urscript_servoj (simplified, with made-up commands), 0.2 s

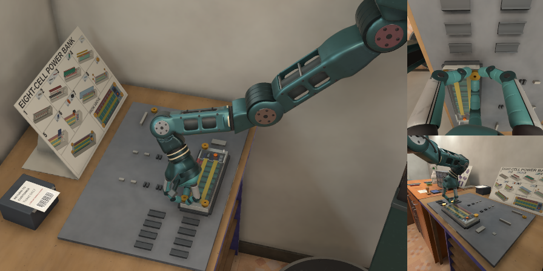R joints -29 41 43 29 -111 50, 456 263 58, 0 -1 -100, 95 -30 1, 16, tips 0 -17 151, 14 8 151, -14 8 151. Torso joints 835. Base. Camera -82 1148 1267, 34 -64 -68, -88 -47 0
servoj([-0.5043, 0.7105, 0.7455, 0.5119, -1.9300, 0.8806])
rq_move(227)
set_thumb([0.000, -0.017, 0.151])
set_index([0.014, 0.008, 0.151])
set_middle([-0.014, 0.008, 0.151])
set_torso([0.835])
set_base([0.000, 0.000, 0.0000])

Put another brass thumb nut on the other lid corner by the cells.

servoj([-0.4627, 0.5542, 1.0389, 0.6824, -1.7505, 1.3821])
rq_move(253)
set_thumb([0.000, -0.009, 0.148])
set_index([0.002, 0.004, 0.145])
set_middle([-0.002, 0.002, 0.145])
set_base([0.000, 0.000, -0.0002])
